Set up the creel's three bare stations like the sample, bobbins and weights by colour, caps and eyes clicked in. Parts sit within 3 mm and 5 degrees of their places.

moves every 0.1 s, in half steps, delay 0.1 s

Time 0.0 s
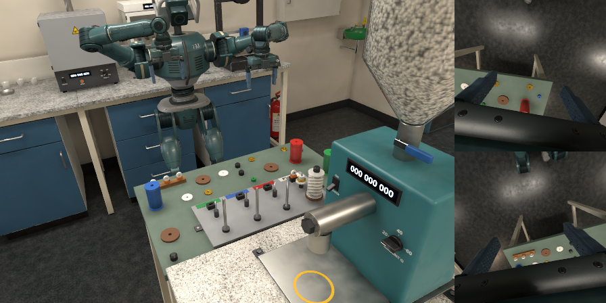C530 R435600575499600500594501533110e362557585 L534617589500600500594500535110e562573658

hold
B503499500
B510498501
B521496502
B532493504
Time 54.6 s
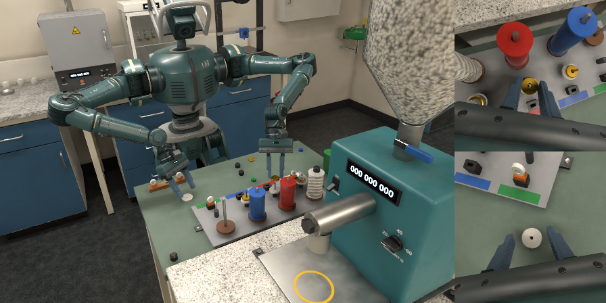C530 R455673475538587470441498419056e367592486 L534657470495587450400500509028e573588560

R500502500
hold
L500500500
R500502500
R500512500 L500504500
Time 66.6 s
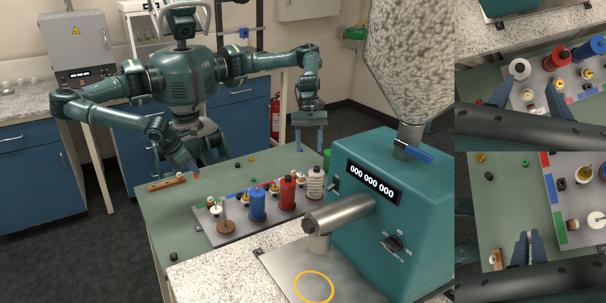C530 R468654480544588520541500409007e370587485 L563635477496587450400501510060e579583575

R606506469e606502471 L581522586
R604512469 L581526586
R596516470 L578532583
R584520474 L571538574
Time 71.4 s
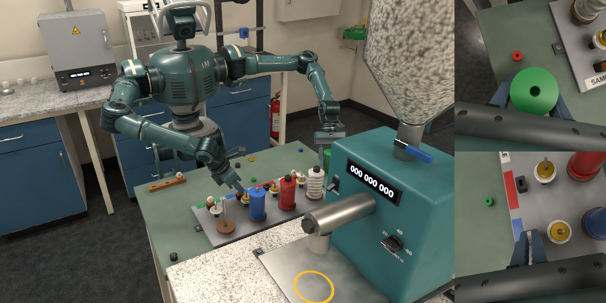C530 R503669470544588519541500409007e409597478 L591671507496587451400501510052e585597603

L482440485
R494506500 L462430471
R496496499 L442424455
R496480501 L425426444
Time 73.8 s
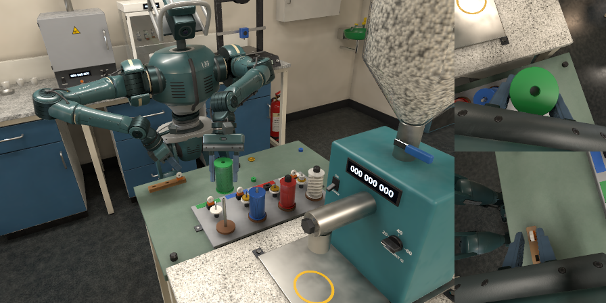C530 R446663503545587520540500409023e350590497 L491631431496587450400501510052e527582527

L501524497
L502514499
L500506500
hold
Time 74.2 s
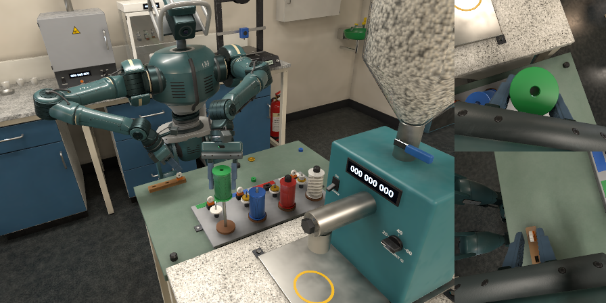C530 R446664503544587520540500409023e351591497 L491636430496586450400501510052e524585526

L501500502
hold
hold
R501514502 L502502499
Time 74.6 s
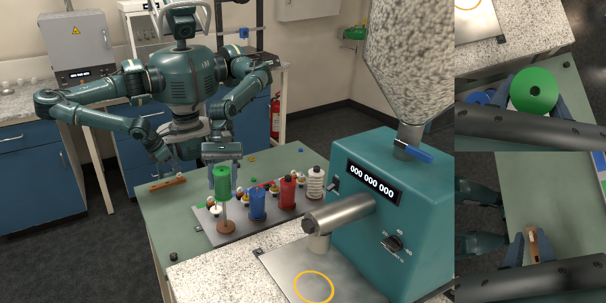C530 R446664502544587520540500409023e351591497 L491636430496586450400501510052e525585526

R503530501 L502506499
R503536503 L502514499
R503530501 L500520500
R501522502 L500532500
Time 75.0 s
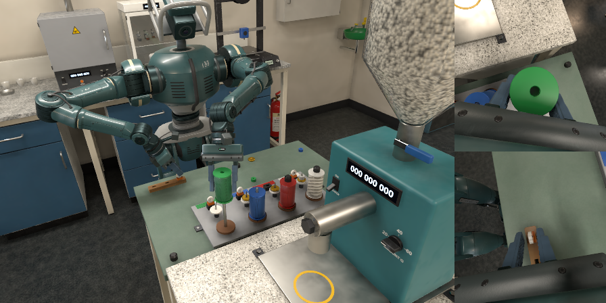C530 R446670503544587520541500409023e353593495 L491639430496586450400501510052e525587526

R500514500500500500477e499516498 L500544500
L500560500
L500572500
L500576500
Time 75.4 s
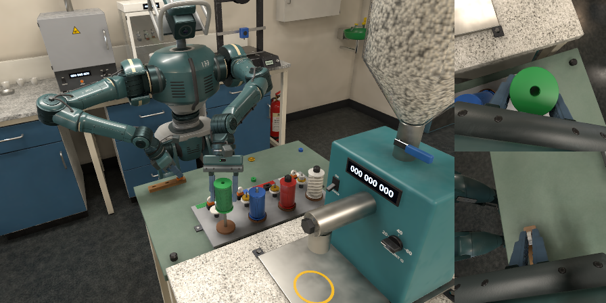C530 R446672503544588520541500409007e353595495 L491649430496587450400501510052e525590525

L500568500
L500552500
L500536500
L500522500
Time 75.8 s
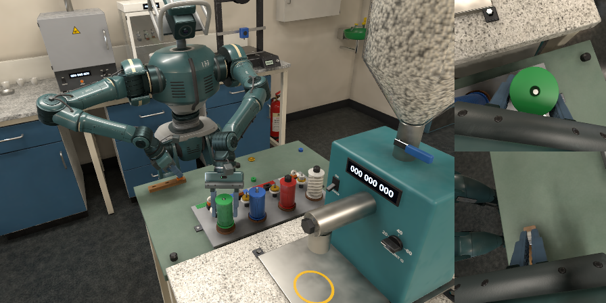C530 R446672503544588520541500409007e353595495 L491662430496586450400501510052e523598525

L500514500
hold
hold
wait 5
L500502500500500500513
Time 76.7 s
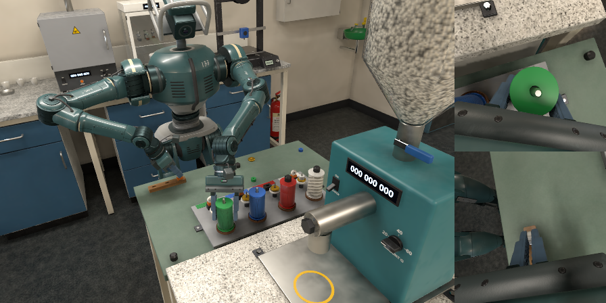C530 R446672503544588520541500409007e353595495 L491664430496586450400501510052e522600525

hold
hold
hold
L500490500
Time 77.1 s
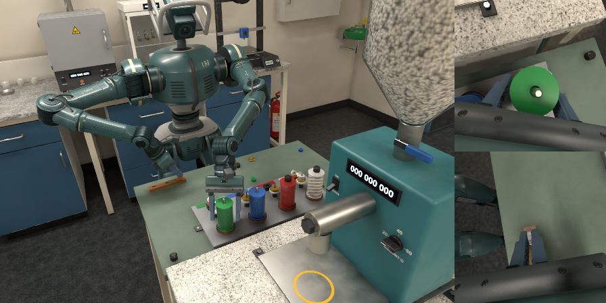C530 R446672503544588520541500409007e353595495 L491664430496586450400501510065e522600525

L500476500
R500496500 L500452500
R500486500 L500430500
R504472499 L505418502
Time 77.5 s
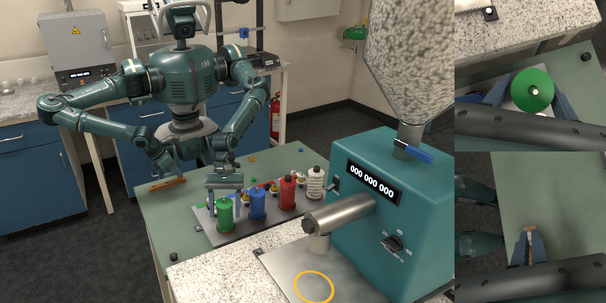C530 R446672503544588520541500409007e353595495 L491660430496586450400501510065e523598525

R508458497 L511418513
R523454494 L525430534
R543454489 L545444560
R564460484 L561462582
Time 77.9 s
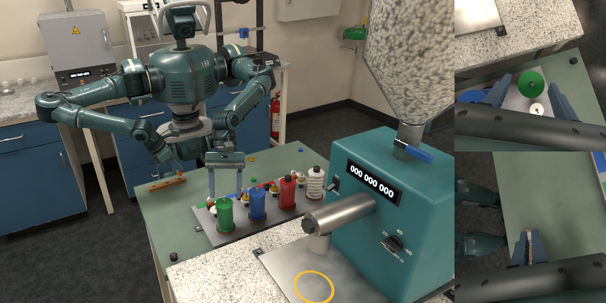C530 R448664502544587520540500409007e353592495 L493643433496586450400501510065e530588527

R579468478e574474452 L570478596e610456565
R587476477 L572490602e605466573
R591480476 L573500604e598480580
R591484476 L572506602503500501472e589488583
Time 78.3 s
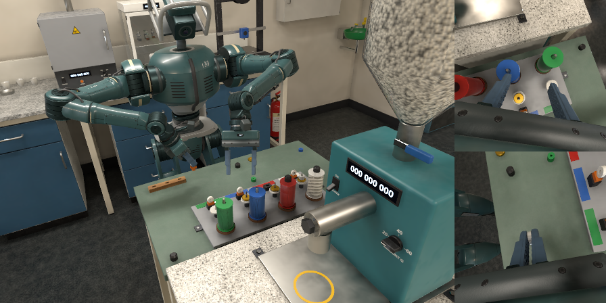C530 R464657498544588520541500409007e368587486 L506637452496586449400501510065e552578540

R593490475 L573512604e583494589
R592494473 L573514604e577500596
R592496473 L573518604e570508600
R591498474 L572520602e564514607
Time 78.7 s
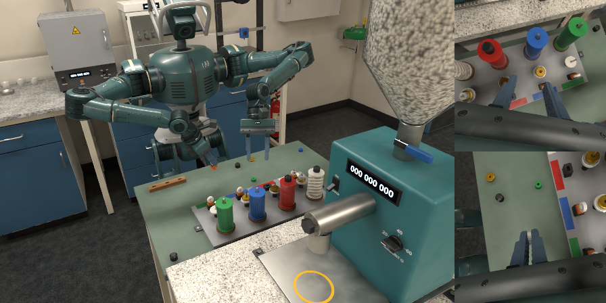C530 R483654493544588520541500409007e387586479 L521639473495586450400500510042e569577558

R591498476 L572522602e555520612
R593502475 L572524602e547526619
R593504475 L572526600e539532626
R589510477 L572528600e525534629
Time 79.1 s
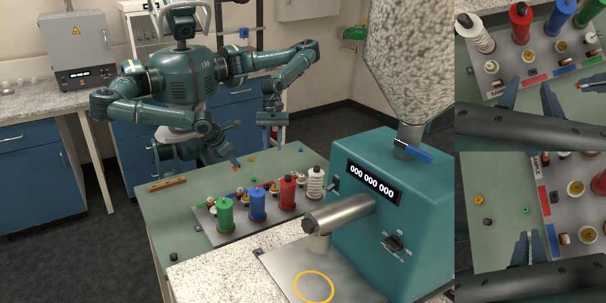C530 R503654488544588519541500409007e406588478 L535643495495586450400500510037e581581582

R587512475 L572532600
R579516478 L569532599
R567518480 L569534599
R548522487 L569536599
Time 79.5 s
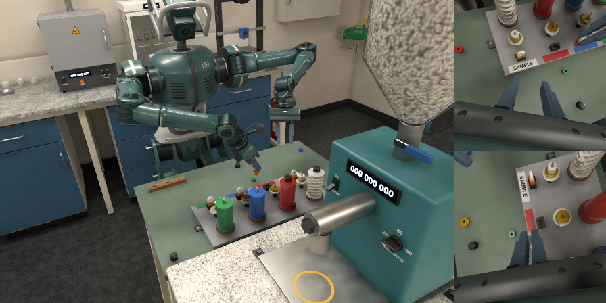C530 R521656483544588519541500409007e423593480 L550649515495586450400500510037e584590610

R531526491 L570540596
R517524494 L567544593
R505522496499500498500 L564548590
R502516499 L553550577
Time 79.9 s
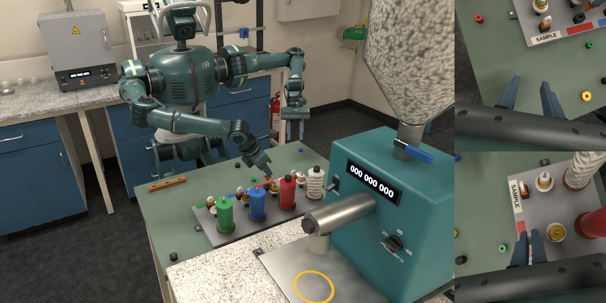C530 R529662481544588519541499409007e432599483 L565658538495587450400500510037e572602642

R497512499 L542552557
L528548537e478510529
R499504498 L515538518
L504526505
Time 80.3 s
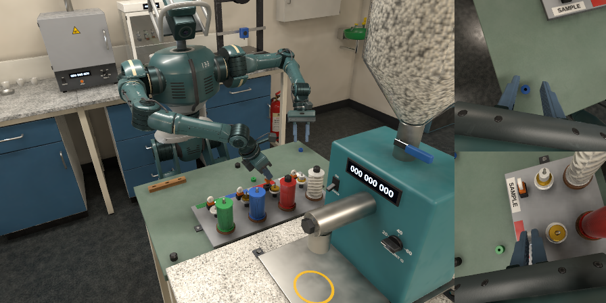C530 R528664481545587519541499409007e432599483 L572667549495587451400500510037e567603649

L500520500
R500498500 L500512500
L500504500
hold
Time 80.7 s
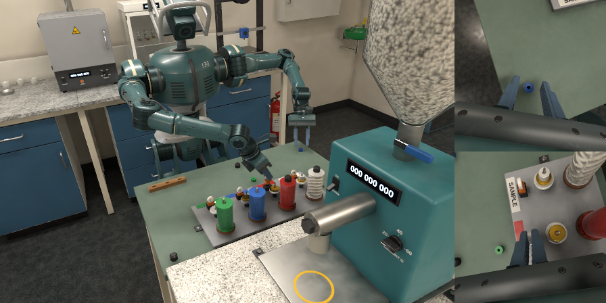C530 R528664481545587519541499409007e432600483 L573672550495587451400500510037e568603648

hold
hold
R498506501
R499512503
R499518503
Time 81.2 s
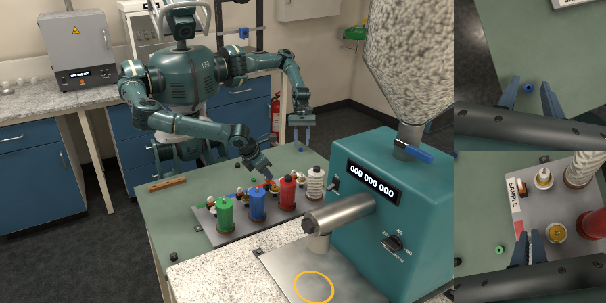C530 R528664481545587519541499409007e432600483 L573672550495587451400500510037e568603648

R500520500
R500524500
R500528500
R500528500
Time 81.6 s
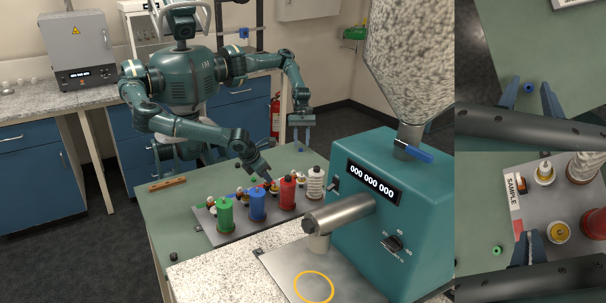C530 R528668481545587519541499409007e432602484 L573672550495587451400500510037e568603648

R498536501
R500542500
R500544500 L503504497
R500544500 L503512497e505490496
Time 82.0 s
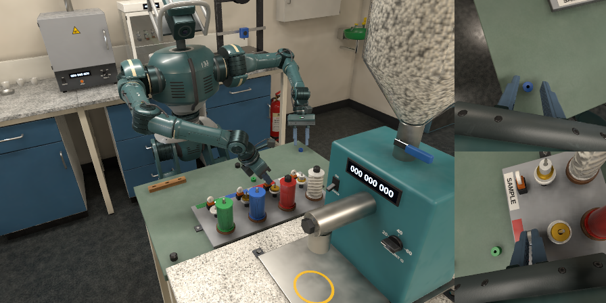C530 R528669481546586519541498409007e432603484 L573671550496587450400500510037e568603648

R500542500 L503522497e508486493
R500532500 L503526497e509486490
R500522500 L503524497e507494491
R500510500 L501516497e505494496
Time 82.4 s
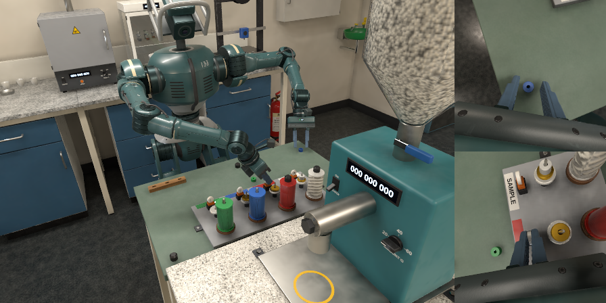C530 R528669481547586519541498409007e432603484 L573675550496587450400501510037e569601647

R500500500 L500510500500500500463
R500496500
R500494500
R500494500499500503500 L500500500
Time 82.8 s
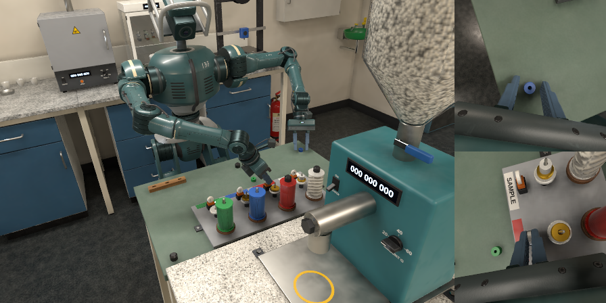C530 R528669481545587519541499409007e432603483 L573677550495587451400500510037e570601646

hold
hold
L500500500
hold
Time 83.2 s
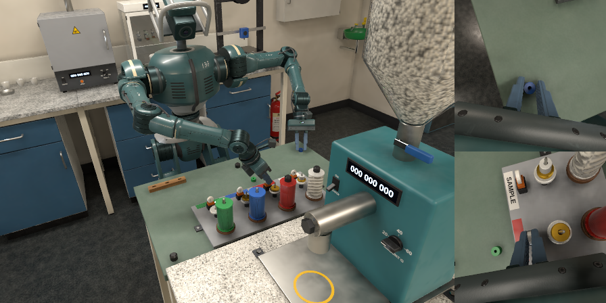C530 R528669481545587519541499409007e432602484 L573677550495587451400500510020e570600646

hold
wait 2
R500494500500500500513
hold
hold
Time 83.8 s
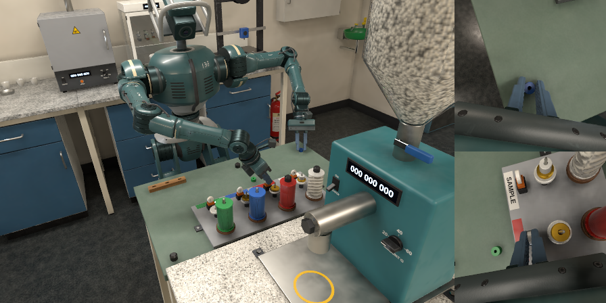C530 R529668481545587519541499409010e432602484 L573677549495587451400500510019e570600646

hold
R498496501
R498480501
R498464511500502500500
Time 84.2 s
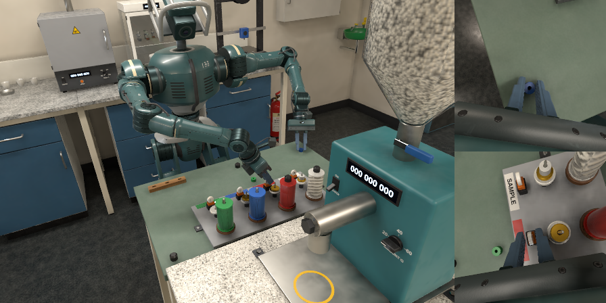C530 R528668481545587519541499409020e432602483 L573677550495587451400500510019e570600646

R494454532500504500500
R490456561500508500500
R485468588500512500500e486438496
R483486606500514500500
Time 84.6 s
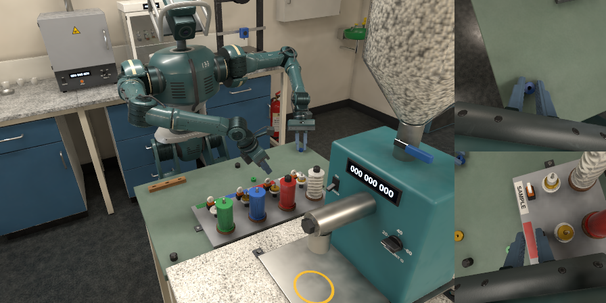C530 R527659488545587517538499407020e429594482 L573677550495587451400500510019e570600646

R481498613500516500500
R481510613500516500527
R481518613502516499500
R481528609503514501500
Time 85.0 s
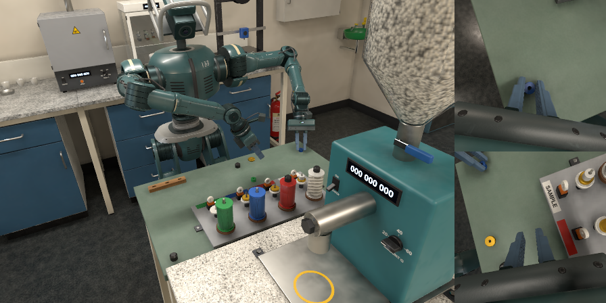C530 R523658509548587511527497404020e431581484 L573677550495587451400500510019e570600646

R483534602503514501500
R485538584500512500500
R489542565502510499500e537530514
R494540538
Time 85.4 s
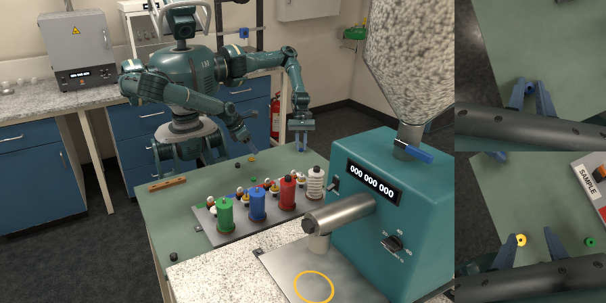C530 R520665530549587506518497402047e440580489 L573677550495587451400500510019e570600646

R498534518
R498526505500502500500
R498518501
R500510500
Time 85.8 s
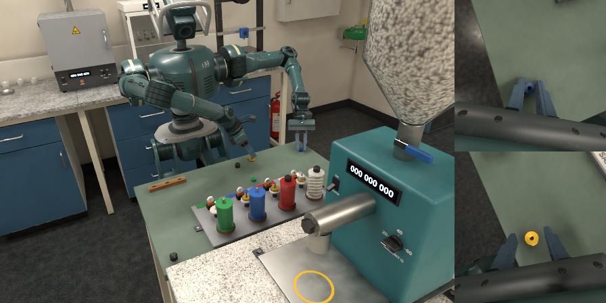C530 R519673535549587505515497401047e444587490 L573677550495587451400500510019e570600646

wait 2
R500500500
hold
R500508500
R501520502501500502500
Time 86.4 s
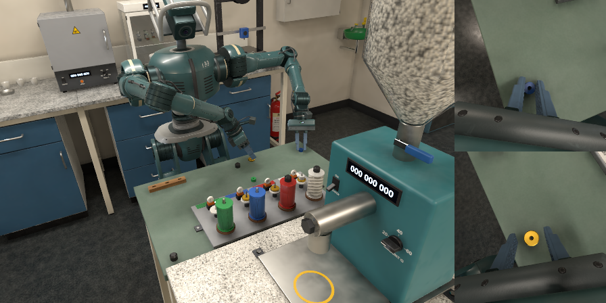C530 R519673535549587505515497401047e444587490 L573677550495587451400500510019e570600646

R501526502
R501522502
R500512500
hold
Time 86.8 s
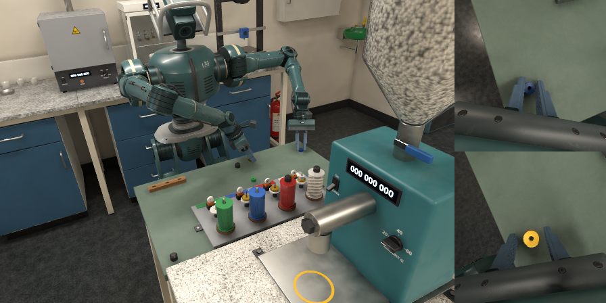C530 R519678535548587505515498401047e445591490 L573677550495587451400500510019e570600646

hold
R500500500500500500460
R500500500500500500460
R500500500500500500460
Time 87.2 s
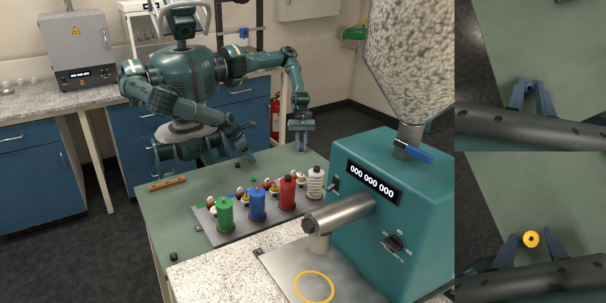C530 R519678535548587505515497401043e445591490 L573677550495587451400500510019e570600646

R500500500500500500467
hold
hold
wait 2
R499484498e501480502 L499484498
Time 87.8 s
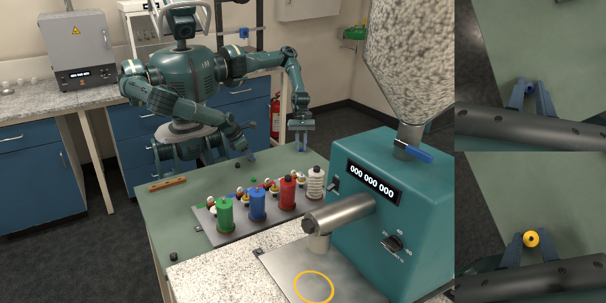C530 R519678535548587505515498401029e445591490 L573677550495587451400500510019e570600646

R497468492 L493466492
R491454474500504500500 L479450469e507506489
R481448452500508500500 L462446446
R471446425500512500500 L444446420
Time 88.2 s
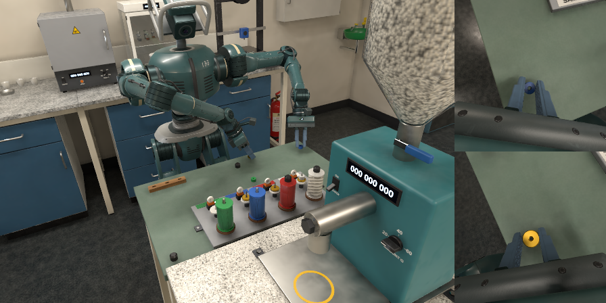C530 R518673533549587505514497401029e443586489 L571671547495587450400500510019e570600645

R463450409500516500500e425448476 L430450406
R459458398500518500500e423452481 L426458399
R459464396500518500500 L425464397
R458470394500518500500 L425472397
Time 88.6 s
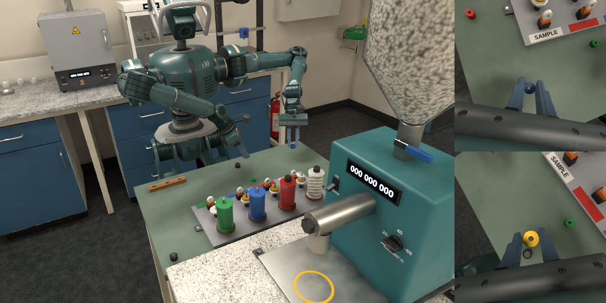C530 R511662516549587500503498400029e428575485 L558661528496587451400501510019e580596626

R458472394500518500500 L423474396
R455476393500518500500 L423476398e496468351
R455478393498518501500e435488496 L423478396e483470355
R457482390498518501500e440492498 L424480393e471474360
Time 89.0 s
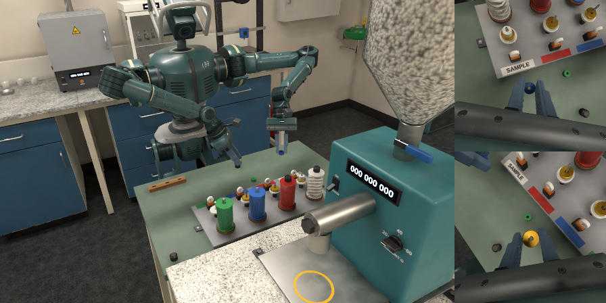C530 R502656494549587494491498400029e412571482 L543655507496587451400500510019e584589595

R457484390501518502500 L423484396e457480367
R457490390501518502500 L422488394
R455492391500520500500 L422490394
R457498397500518500500 L424494395
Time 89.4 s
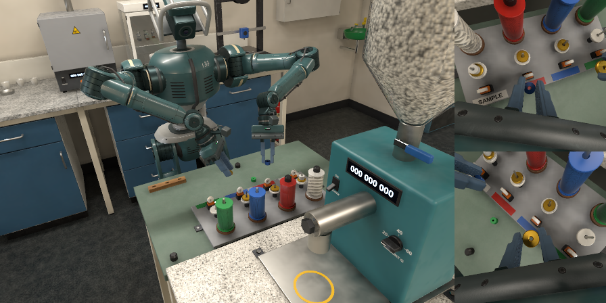C530 R492652469547587487476499403029e398572481 L525652481496587451400501510019e573585561

R461500401500518500500 L428500400
R469508418498514501500 L438508414e432506422
R476516438498510501500 L451514433
R485522465498506501500 L473520459
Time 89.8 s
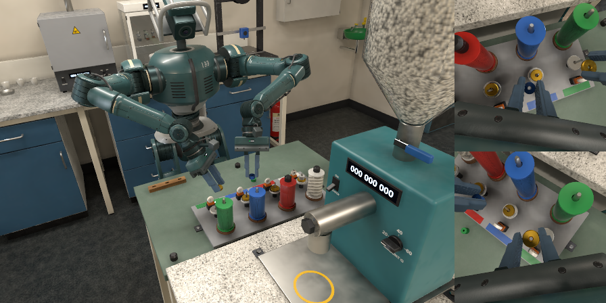C530 R485653451546587483466499406029e393576480 L512652464496587451400500510019e562586547

R493524487 L489526481
R499520498 L500524494
R503514501 L500516500
R500508500 L501508502
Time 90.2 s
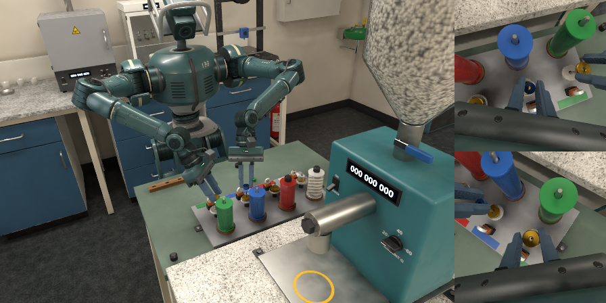C530 R483657447545587481464498407029e393579480 L508656458496587450400501510019e557589541

hold
hold
hold
R500502500 L501504502
R500504500 L501510502
